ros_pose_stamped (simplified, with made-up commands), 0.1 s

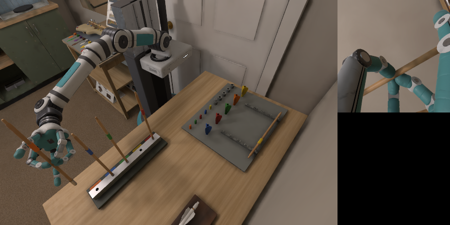R 424 -796 292, 94 -35 0, 35 93 -9, 4, tips 0 -10 131, 89 -29 145, 5 8 131, -6 8 132, -90 -29 145. Base. Camera 837 -693 718, -49 42 -76, 74 66 -11
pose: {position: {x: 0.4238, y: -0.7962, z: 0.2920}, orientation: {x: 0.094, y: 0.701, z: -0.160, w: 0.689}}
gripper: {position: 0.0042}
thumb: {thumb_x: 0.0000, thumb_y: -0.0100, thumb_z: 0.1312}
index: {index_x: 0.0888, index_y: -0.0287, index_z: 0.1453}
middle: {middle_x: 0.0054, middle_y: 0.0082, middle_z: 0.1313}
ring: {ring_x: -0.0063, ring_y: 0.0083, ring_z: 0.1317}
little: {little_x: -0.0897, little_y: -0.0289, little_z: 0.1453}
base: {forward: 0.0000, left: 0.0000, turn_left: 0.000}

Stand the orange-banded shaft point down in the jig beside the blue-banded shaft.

pose: {position: {x: 0.4141, y: -0.7810, z: 0.2477}, orientation: {x: 0.083, y: 0.704, z: -0.099, w: 0.699}}
gripper: {position: 0.0000}
thumb: {thumb_x: 0.0000, thumb_y: 0.0042, thumb_z: 0.1183}
index: {index_x: 0.0887, index_y: -0.0286, index_z: 0.1454}
middle: {middle_x: -0.0008, middle_y: -0.0036, middle_z: 0.1204}
ring: {ring_x: 0.0020, ring_y: -0.0035, ring_z: 0.1191}
little: {little_x: -0.0896, little_y: -0.0288, little_z: 0.1454}
